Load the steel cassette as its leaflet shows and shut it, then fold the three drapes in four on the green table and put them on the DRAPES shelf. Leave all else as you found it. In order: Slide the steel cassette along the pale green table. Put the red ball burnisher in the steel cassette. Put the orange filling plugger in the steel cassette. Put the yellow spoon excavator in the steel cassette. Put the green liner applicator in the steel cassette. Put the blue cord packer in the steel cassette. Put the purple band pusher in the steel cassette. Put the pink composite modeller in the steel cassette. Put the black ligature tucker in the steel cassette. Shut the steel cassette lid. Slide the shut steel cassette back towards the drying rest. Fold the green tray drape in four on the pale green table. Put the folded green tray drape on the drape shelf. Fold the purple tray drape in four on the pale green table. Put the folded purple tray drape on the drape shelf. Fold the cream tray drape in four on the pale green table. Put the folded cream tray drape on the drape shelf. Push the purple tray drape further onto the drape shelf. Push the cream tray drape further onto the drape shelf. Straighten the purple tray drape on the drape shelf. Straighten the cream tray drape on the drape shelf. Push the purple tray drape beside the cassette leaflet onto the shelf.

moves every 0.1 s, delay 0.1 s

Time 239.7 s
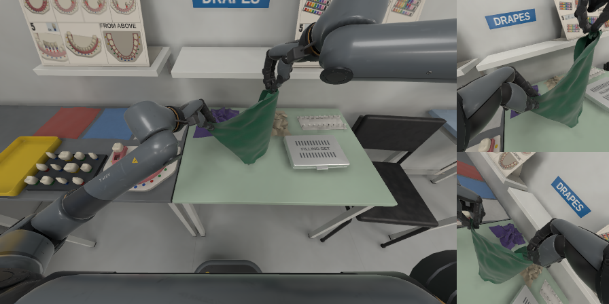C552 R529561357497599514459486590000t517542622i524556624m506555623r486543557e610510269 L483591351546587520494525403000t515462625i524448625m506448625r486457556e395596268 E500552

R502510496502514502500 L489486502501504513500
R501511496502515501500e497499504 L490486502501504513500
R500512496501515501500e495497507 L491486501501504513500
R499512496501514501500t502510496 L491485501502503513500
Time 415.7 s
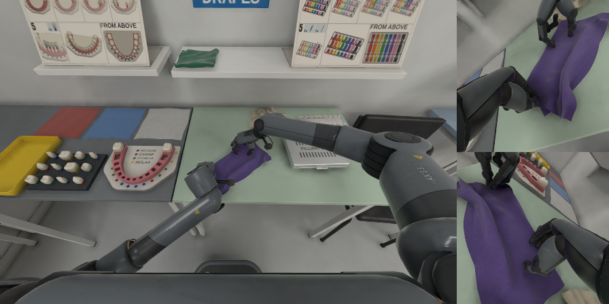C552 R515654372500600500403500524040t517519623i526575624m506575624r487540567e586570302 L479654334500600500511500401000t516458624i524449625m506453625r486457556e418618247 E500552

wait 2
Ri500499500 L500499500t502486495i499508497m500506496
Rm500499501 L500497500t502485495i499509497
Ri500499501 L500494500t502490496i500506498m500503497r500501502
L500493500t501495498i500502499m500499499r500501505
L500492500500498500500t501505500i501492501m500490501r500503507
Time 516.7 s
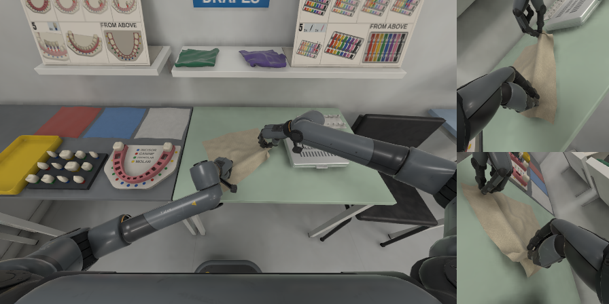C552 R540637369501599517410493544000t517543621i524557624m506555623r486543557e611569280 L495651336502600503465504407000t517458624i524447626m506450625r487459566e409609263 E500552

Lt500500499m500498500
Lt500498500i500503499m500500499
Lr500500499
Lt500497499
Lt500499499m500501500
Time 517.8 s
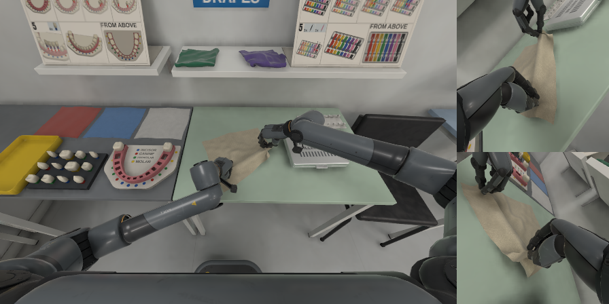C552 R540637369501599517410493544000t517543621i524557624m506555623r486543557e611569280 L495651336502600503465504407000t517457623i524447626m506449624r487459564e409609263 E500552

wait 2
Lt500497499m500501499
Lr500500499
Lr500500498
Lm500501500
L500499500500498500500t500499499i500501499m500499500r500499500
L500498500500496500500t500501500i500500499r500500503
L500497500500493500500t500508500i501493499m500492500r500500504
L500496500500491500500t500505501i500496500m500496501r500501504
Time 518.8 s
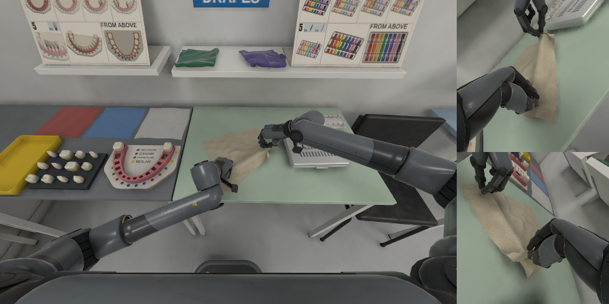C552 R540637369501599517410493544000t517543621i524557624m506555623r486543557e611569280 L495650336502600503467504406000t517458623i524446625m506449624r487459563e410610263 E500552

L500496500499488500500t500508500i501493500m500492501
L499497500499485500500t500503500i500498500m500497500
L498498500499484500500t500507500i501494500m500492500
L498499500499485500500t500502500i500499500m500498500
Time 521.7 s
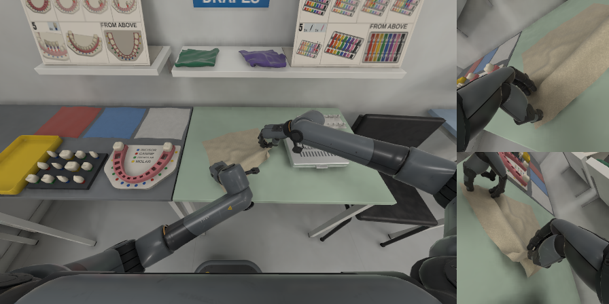C552 R540637369501598517410493544000t517543621i524557624m506555623r486543557e611569281 L492656336500600501551501414044t516483623i526423625m506423624r487460567e434619259 E500552

hold
hold
Lm500499501
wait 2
Lt501499500i500501500m500500501
L500505499499501501500t501492500i500504500m500503500r500500498
Lt501485498i499507499m500506499r500500497
L499505500500500501500t502481496i499509498m500508498
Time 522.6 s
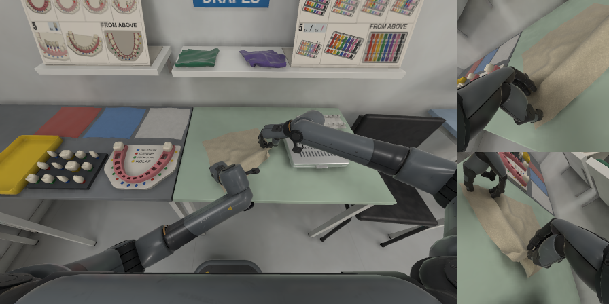C552 R540637369501598517410493544000t517543621i524557624m506555623r486543557e611569281 L492656336499600501550501413042t517483623i526424625m506424624r487460567e435619259 E500552

Lt502482496i499509498m500508498r500500497
L499504500t501488497i499507499m500507499r500500497
L500504499501500501500i500506500m500505500r500500497
Lt500496500i500505500m500505500r500500497
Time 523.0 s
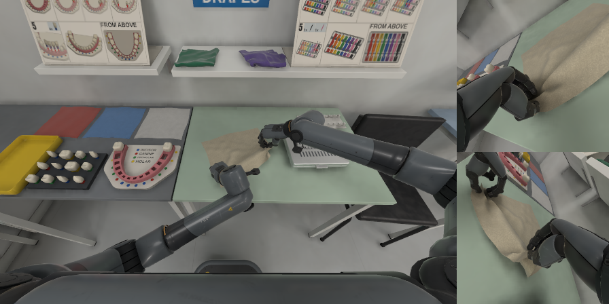C552 R540637369501599517410493544000t517543621i524557624m506555623r486543557e611569280 L492656336499600502550502414013t518463620i525433623m506433622r487460563e434619259 E500552

L500504498t500498501m500503500r500500497
Lt500501502
Lt499504502i500501501m500500501r500499498
Lt499506502i500500501m500499501
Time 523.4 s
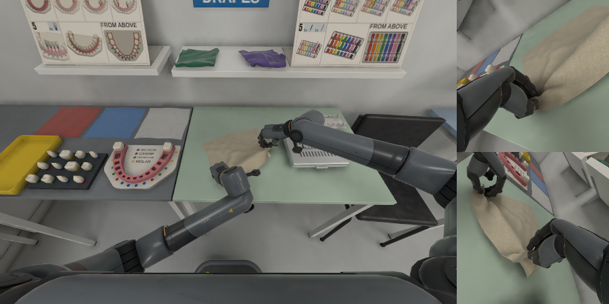C552 R540637369501599517410493544000t517543621i524557624m506555623r486543557e611569280 L492656336498600503550504414006t518460620i525438623m506437622r487460559e434619259 E500552

Lt499506502m500499501r500498499
Lt499506502i500499501m500499501r500499501
Lr500500502
L500505499500500501500t500502501i500501500m500501500r500501503
Lt500495499i500505499m500504499
L500505499500500501500t501490497i499507498m500507498r500499499
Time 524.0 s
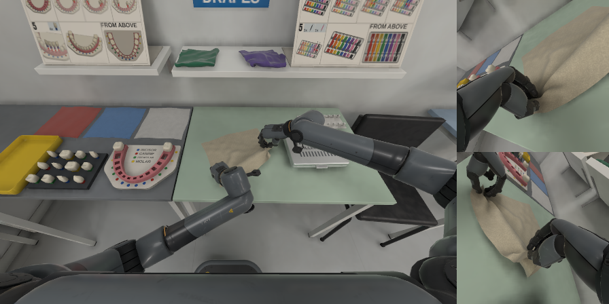C552 R540637369501598517410493544000t517543621i524557624m506555623r486543557e611569281 L492656336498600504550505414008t517463621i525438624m506437623r487459560e434619259 E500552

L499504499t501490497r500499498
L499504499501500501500i500505499m500505499r500499497
Lt501493498i500505499
Lm500504499r500499498
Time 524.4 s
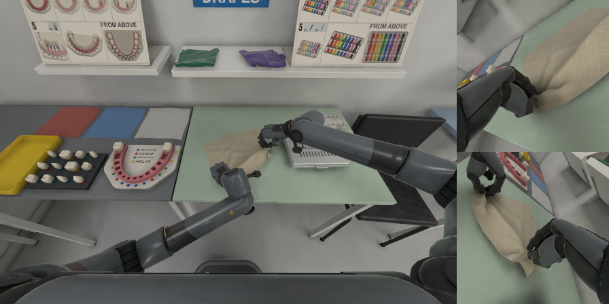C552 R540637369501599517410493544000t517543621i524557624m506555623r486543557e611569280 L492656336497600506550507414000t518458620i525442623m506442622r487458558e434619258 E500552

Lt501492497i500506498
Lm500505498
L499505500t501492497
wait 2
L499501500
hold
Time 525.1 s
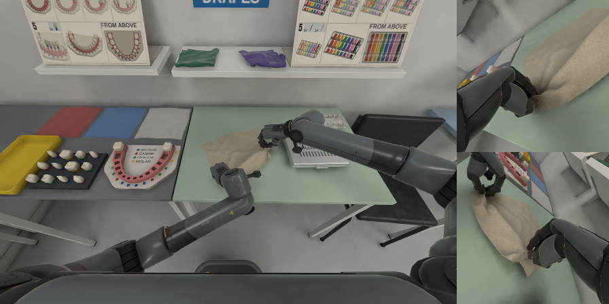C552 R540637369501598517410493544000t517543621i524557624m506555623r486543557e611569281 L492656336496600506550507414000t518458621i525442623m506442623r486457557e434619259 E500552

L499500500
L500497499t501491497
L500494499
L500492500
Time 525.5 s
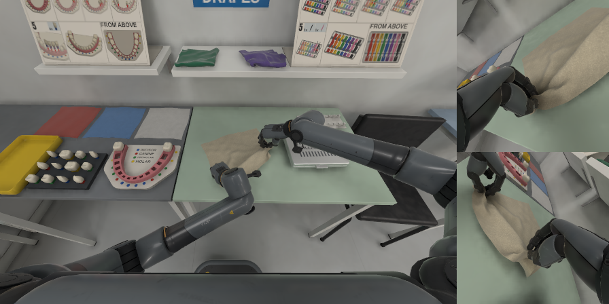C552 R540637369501599517410493544000t517543621i524557624m506555623r486543557e611569280 L492655336496600505550506414000t518458621i525442623m506443623r486457557e434619258 E500552

L500491500i499507498
L500491500
L500491500
L500491500m500505498
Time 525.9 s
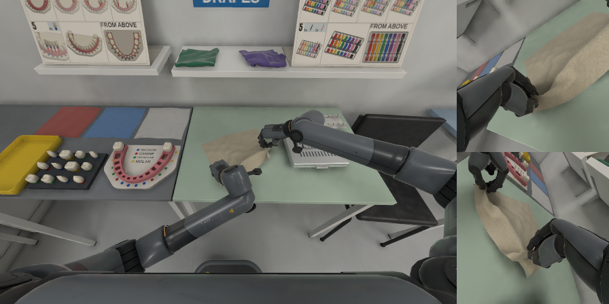C552 R540637369501599517410493544000t517543621i524557624m506555623r486543557e611568280 L492651336496600505550506414000t518458621i525442624m506443623r486457557e435619259 E500552

hold
L500498500
hold
Lt501490496m500505498
hold
R500499500 L500499500
R500496499499500501500 L499496500501500501500
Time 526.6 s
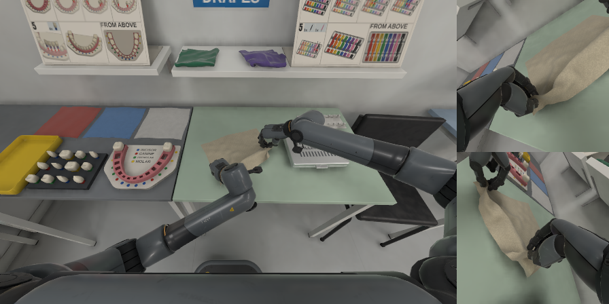C552 R540637369501599517410493544000t517543621i524557624m506555623r486543557e611569280 L492649336496600505550506414000t518458621i525442624m506443623r486457557e435619259 E500552

R500492499499500502500 L498491499502501502500
R500488498498499503500 L498487498503501502500
R499484498498499503500 L497483498504501502500i499508498
R499480498498499503500 L496478498505502503500
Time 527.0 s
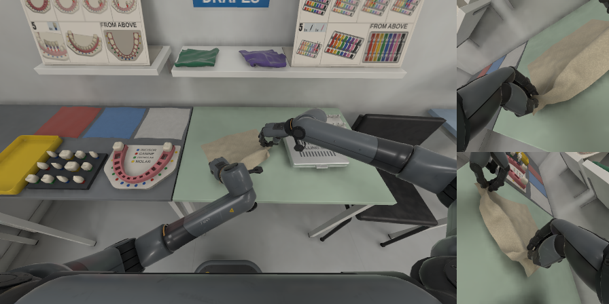C552 R540634368498599515410491543000t517543621i524557624m506555623r486543557e612567280 L491646335494600508549510413000t518458621i525442624m506443623r486457557e434619259 E500552

R500479497498499503500 L496475498505502504500e493497507
R500477498498500503500 L497475498505502504500m500506498
R500478499499500502500 L497475498505502504500
R500477499 L498474498505502504500t501489496
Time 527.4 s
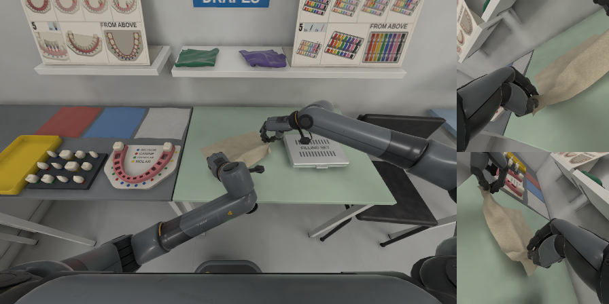C552 R540625367493599513410489543000t517543621i524557624m506555623r486543557e613564279 L490636335490598516546519413000t518458621i524442624m506443623r486457557e432618262 E500552

R501478498500500501500 L499475497505502504500e504500501
R501477499501500501500 L499475497504502504500e509503495
R500478499 L500474497504502503500i499508497e511504494
R501477499 L500474497505502504500e509502497
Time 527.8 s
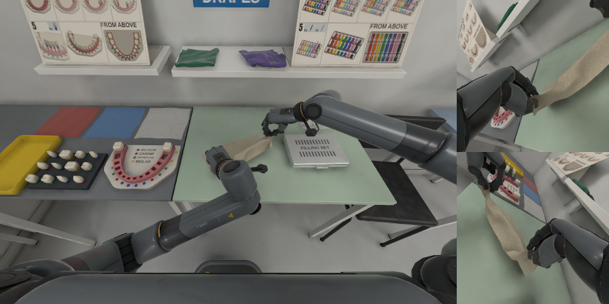C552 R540615366492599514410487542000t517543621i524557624m506555623r486543557e615560278 L489624334485596523542528413000t517458621i524442624m506444623r486457557e434618262 E500552

R500477498500500501500 L500475498505502504500
R500478498501500501500 L500475498504502504500
R501478499 L500475497504502504500
R501478498 L501475497504502503500
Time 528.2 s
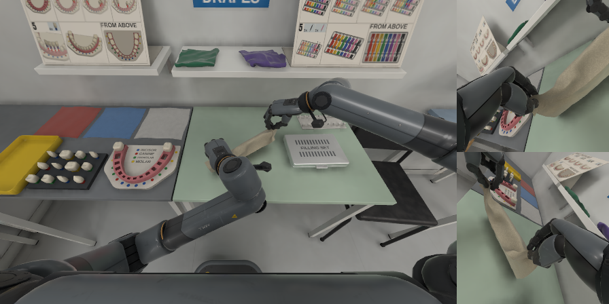C552 R540605366491598515411485542000t517543621i524557624m506555623r486543557e616556276 L489613333480593530537536414000t517458621i524442624m506443623r486457557e436618263 E500552

R501477498501500501500 L501474497503503503500
R501478498 L501474496503502503500
R501478498 L501475496503502503500
R501477498501500501500 L502475497503502504500e510498507
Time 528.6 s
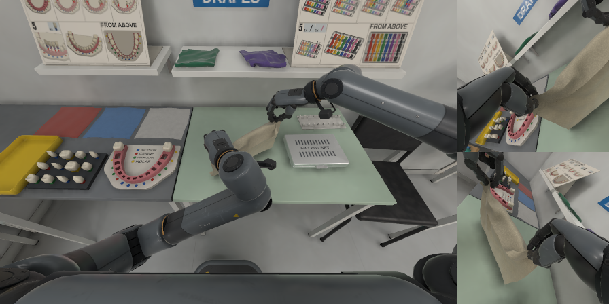C552 R541596365490598516411484542000t517543621i524557624m506555623r486543557e617552275 L489601332477591536532542415000t517458621i524442624m506443623r486457557e438616268 E500552

R501479498 L501476498503501503500e514500503
R501482498e501489498 L501479497503501502500e513500502
R501485498 L501483498502502502500e509499502
R500489499 L500487499502501502500e507499501
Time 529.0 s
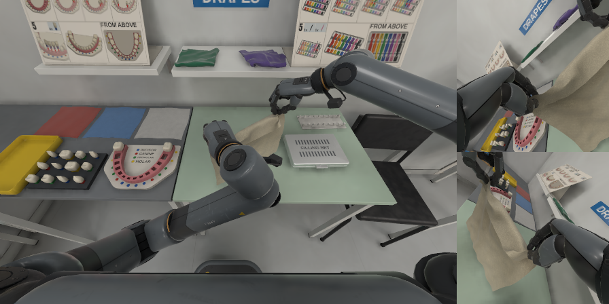C552 R541586364489598517411483542000t517543621i524557624m506555623r486543557e618548274 L490591331474588540528547416000t517458621i524442624m506443623r486457557e443616270 E500552

R500493500 L500492499e505499501
R500497500 Le502500500
L500499500
hold
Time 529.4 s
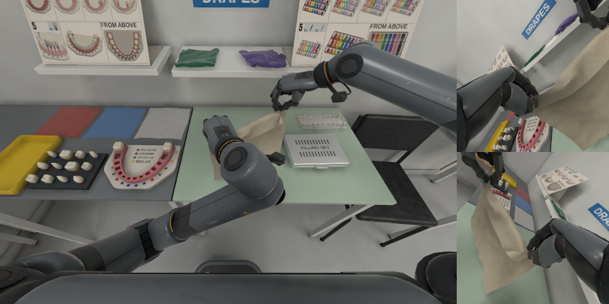C552 R541583364489598517411483542000t517543621i524557624m506555623r486543557e618546273 L490587331473587542527549417000t517458621i524442624m506443623r486457557e445615270 E500552

R500500500501500500500
hold
hold
hold
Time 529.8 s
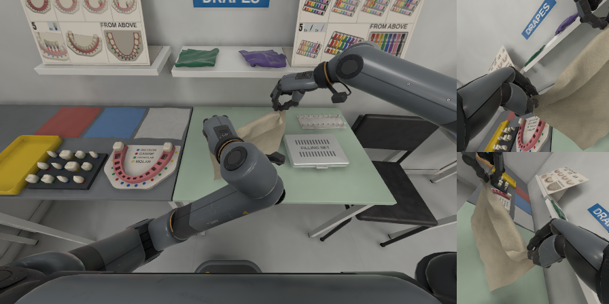C552 R541583364489598518411483542000t517543621i524557624m506555623r486543557e618546273 L490587331473587542527549417000t517458621i524442624m506443623r486457557e445615270 E500552

hold
hold
hold
hold
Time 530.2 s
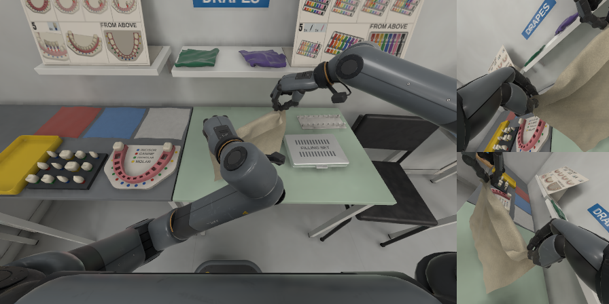C552 R541583364489598518411482542000t517543621i524557624m506555623r486543557e618546273 L490587331473587542527549417000t517458621i524442624m506443623r486457557e445615270 E500552

hold
hold
hold
hold
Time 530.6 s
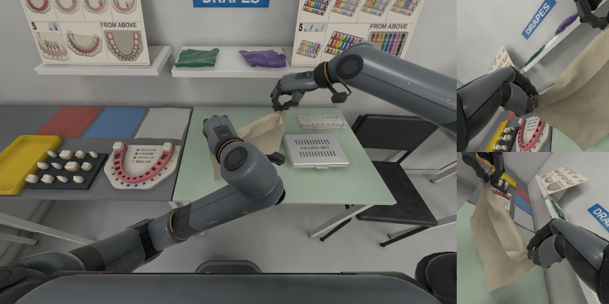C552 R541583364489598518411482542000t517543621i524557624m506555623r486543557e618546273 L490587331473587542527549417000t517458621i524442624m506443623r486457557e445615270 E500552

hold
R500503499 L500503499
R501506498 L501507498
R502511496 L502511497
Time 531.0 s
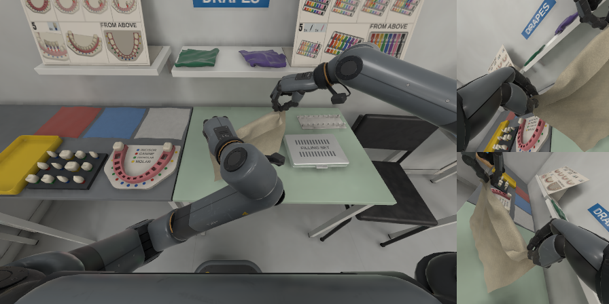C552 R541584364489598518411482542000t517543621i524557624m506555623r486543557e618546273 L490588330473587542527549417000t517458621i524442624m506443623r486457557e445615270 E500552

R502514496 L502514497499500499500
R502518497 L501518498498500498500
R501521499 L500521500498499498500
R497521504 L497521505498498497500
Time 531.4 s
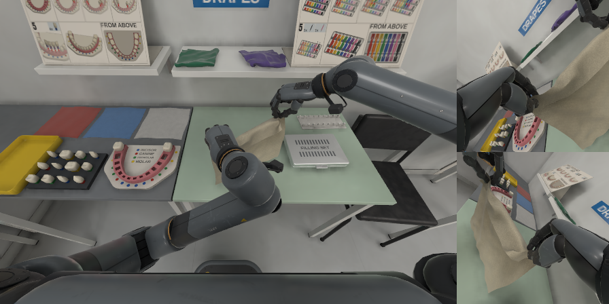C552 R542591362489598518411483542000t517543621i524556624m506555623r486543557e619548272 L491595330474588540528547416000t517458621i524442624m506443623r486457557e443617266 E500552

R493519509 L493518510497498497500
R491517513501500501500 L490516514497499497500
R490514515 L490515516497499497500
R490514516 L490514516497498498500
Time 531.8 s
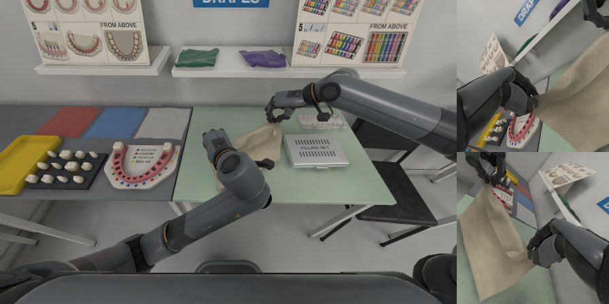C552 R539599367488598518411481541000t517543621i524556624m506555623r486543557e617553275 L488603334477590536532542415000t517458621i524442624m506443623r486457557e440619262 E500552

R490514516501500500500 L490514517498498498500
R490514515 L489514517498498497500e492500500
R490514515501499500500 L489514516497499497500
R490513516502499500500 L490513516497499497500
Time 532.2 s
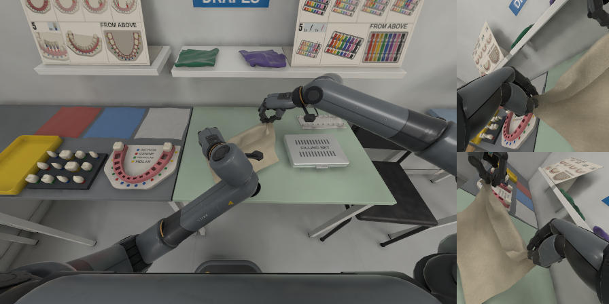C552 R535605374488598518411481541000t517543621i524557624m506555623r486543557e613558281 L483609341480593531536537414000t517458621i524442624m506443623r486457557e438619261 E500552

R490514516 L490514516498498497500
R490514515 L490514516498498498500
R490514515 L490514516498498498500
R491514515501500500500 L490515516498499498500
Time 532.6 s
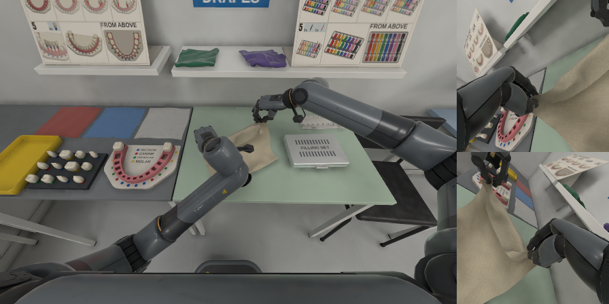C552 R530611381487597520411480540000t517543621i524556624m506555623r486543557e607563287 L479616348482595527539532414000t517458621i524442624m506443623r486457557e437619261 E500552

R491515515 L490515515498499498500e490497506
R490515515 L490515515497498498500e490496507
R490515515501499500500 L490515516498498498500e495498505
R491515515 L491515515498499498500e497499503
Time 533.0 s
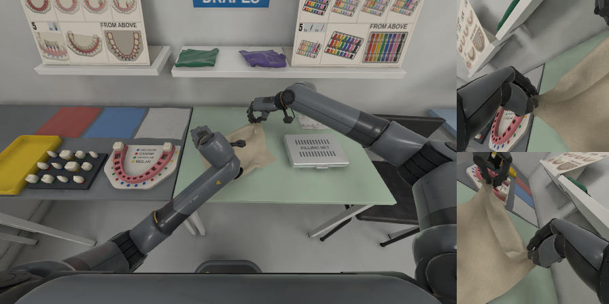C552 R526618387487597520410480540000t517543621i524556624m506555623r486543557e600567293 L475623355485596523542527414000t517458621i524442624m506443623r486457557e434618263 E500552

R491515515 L491515515498499498500
R490514515 L490515515498499498500
R490515514 L490516515498499498500
R491515515 L490515515498498498500
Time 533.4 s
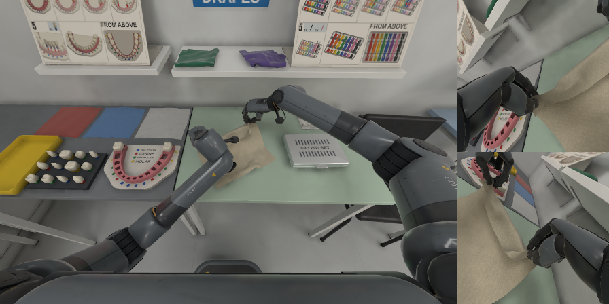C552 R522625394487597520410480539000t517543621i524556624m506555623r486543557e592571298 L470629362487597519544523413000t517458621i524442624m506443623r486457557e433617265 E500552

R491514515 L491514515498498498500
R492512513 L493512514498499498500
R493510510 L494511511
R495507508 L494508507499499499500
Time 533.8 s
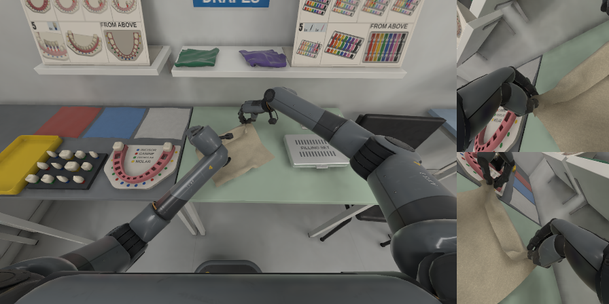C552 R518631400487597520410480539000t517543621i524556624m506555623r486543557e582574302 L467635368490598516547519414000t517458621i524442624m506443623r486457557e434616267 E500552

R497505505501499500500 L496505505
L499502503
R500501501500500500500
R500500500
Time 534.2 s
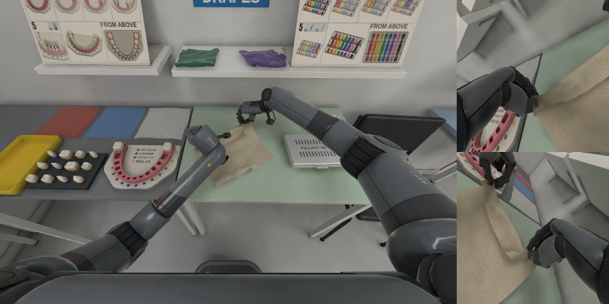C552 R517633402486597521410479538000t517543621i524556624m506555623r486543557e578574304 L465638370490598515548518414000t517458621i524442624m506443623r486457557e434616268 E500552

hold
hold
hold
hold
R502501498 L501501498
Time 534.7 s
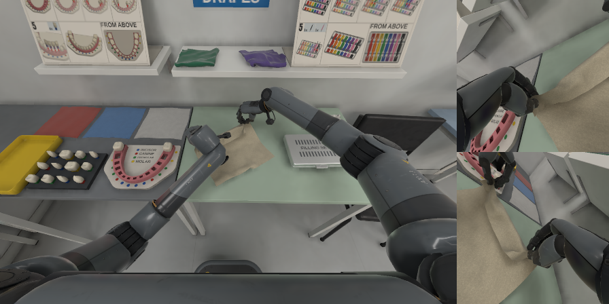C552 R517633402487597520410480538000t517543621i524556624m506555623r486543557e578574304 L465637370490598515548518414000t517458621i524442624m506443623r486457557e434616268 E500552

R503502496500499499500 L502502496499500499500
R504503494499499499500 L503503495
R505503492499499499500e508497498 L504504494499499499500
R508505489498498498500 L506506491499499499500
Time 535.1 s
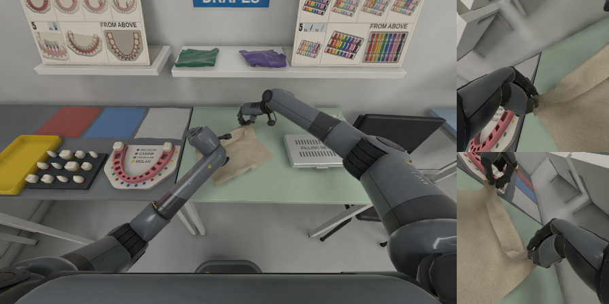C552 R518634400488597520409481537000t517543621i524556624m506555623r486543557e579575303 L466639368491599514548517414000t517458621i524442624m506443623r486457557e434616267 E500552

R509505487498497498500 L507506489498499499500e496500499
R510506486498498498500 L508505489498499498500e491499502
R509505487498498498500 L507504489e494500500
R509505486497497498500 L507505489498500499500
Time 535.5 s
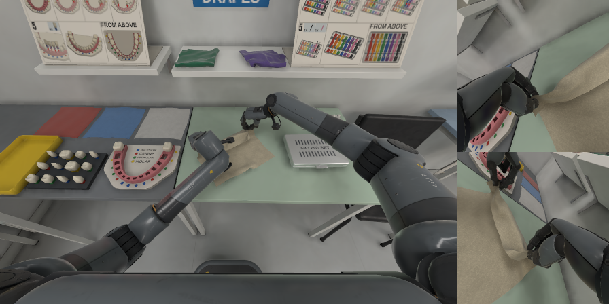C552 R522636394490598517408485535000t517543621i524556624m506555623r486543557e584574301 L470641364493599512550514414000t517458621i524442624m506443623r486457557e432616266 E500552

R509504485497497498500 L507504488498500499500
R510503486498498498500 L508502488498500499500
R509503486498498498500 L508503488498500499500
R509504486497497498500 L508503488498500499500
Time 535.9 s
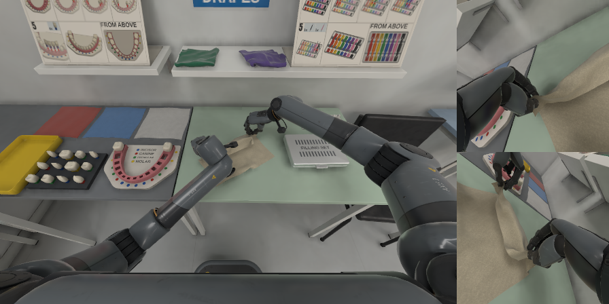C552 R527638388493599513406489532000t517543621i524556624m506555623r486543557e589574298 L473643358494599509550511414000t517458621i524442624m506443623r486457557e433617264 E500552

R509504486497497498500 L508503489498500499500
R509504486497498499500 L508503489498500499500
R509505486497499499500 L507504488498500499500e496500498
R509505486498498498500 L507504488e494499499
